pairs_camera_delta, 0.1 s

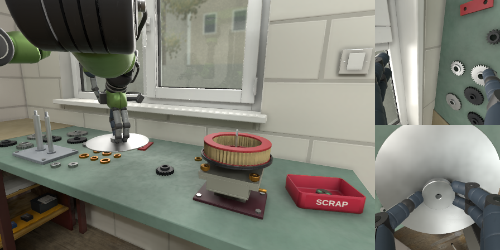R -216 33 636, -1 98 21, 57 18 -80, 37, tips 0 -27 144, 12 27 147, -12 27 146. L -348 -169 900, 27 58 77, -33 80 -49, 126, tips 0 75 145, 12 -74 147, -12 -74 147. Base. Camera 315, 2 -98 -21

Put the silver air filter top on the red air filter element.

R: position x=+34 y=-56 z=-20 rotation rx=-0.3 ry=+0.9 rz=+0.6 grip=-15 thumb thumb_x=+0 thumb_y=+20 thumb_z=-7 index index_x=+0 index_y=-18 index_z=-5 middle middle_x=+0 middle_y=-18 middle_z=-5 | L: position x=+0 y=+0 z=+0 | base forward=+0 left=+0 turn_left=+0.0
